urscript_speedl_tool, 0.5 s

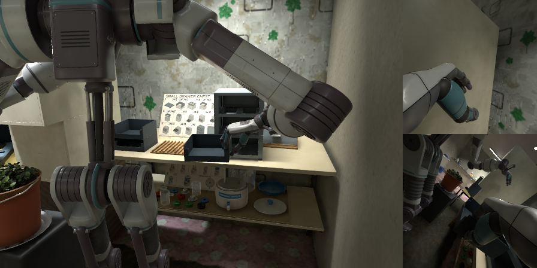R 112 390 1117, -30 93 22, -93 -34 14, 0, tips 21 49 153, 30 67 155, 6 68 155. L -560 37 1516, 15 60 78, 70 49 -51, 56, tips 22 -20 153, 30 -96 155, 6 -96 154. Base. Camera 1253, -1 27 96, 100 3 0

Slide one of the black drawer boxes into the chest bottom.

speedl(in_tool([-0.030, -0.210, 0.002, -0.02, 0.01, -0.01]), a=5) # right
rq_move(255) # right
set_thumb([0.000, 0.000, 0.000]) # right
set_index([0.000, 0.000, 0.000]) # right
set_middle([0.000, 0.000, 0.000]) # right
speedl(in_tool([0.000, 0.000, 0.000, 0.00, 0.00, 0.00]), a=5) # left
rq_move(135) # left
set_thumb([0.000, 0.000, 0.000]) # left
set_index([0.000, 0.000, 0.000]) # left
set_middle([0.000, 0.000, 0.000]) # left
set_base([0.000, 0.000, 0.000])
